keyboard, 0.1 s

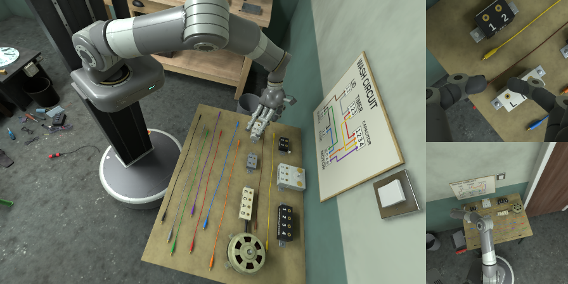R 349 691 570, 19 93 -33, -79 -5 -61, 27, tips 0 -26 158, 30 124 158, 0 24 160, -30 124 158. Base. Camera 760, 9 84 54, 99 -11 0

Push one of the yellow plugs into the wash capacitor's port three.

> d1 f2 s1 j1
